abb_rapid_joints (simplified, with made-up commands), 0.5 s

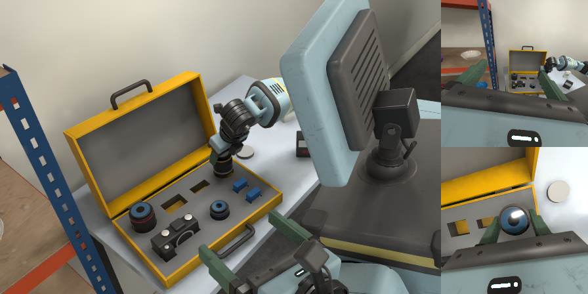R joints 100 39 -83 108 -117 93 87, 528 -196 105, 39 -14 -91, -34 -94 -1, 59. L joints 74 81 44 143 115 -90 -140, 178 299 488, 91 -40 -9, -41 -90 -17, 110. Torso joints 489. Base. Camera -10 612 961, 42 -63 -65, -87 -49 -8
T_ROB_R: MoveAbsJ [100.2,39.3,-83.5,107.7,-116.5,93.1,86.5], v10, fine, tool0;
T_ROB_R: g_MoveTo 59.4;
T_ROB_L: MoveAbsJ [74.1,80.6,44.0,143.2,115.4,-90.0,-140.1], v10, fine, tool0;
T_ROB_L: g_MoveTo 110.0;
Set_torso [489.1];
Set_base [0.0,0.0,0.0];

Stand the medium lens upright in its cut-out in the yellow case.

T_ROB_R: MoveAbsJ [99.5,39.4,-84.2,107.8,-118.0,92.5,86.3], v20, fine, tool0;
T_ROB_R: g_MoveTo 49.8;
T_ROB_L: MoveAbsJ [74.1,80.5,44.0,143.2,115.5,-90.1,-140.1], v10, fine, tool0;
Set_base [0.0,-0.1,0.0];
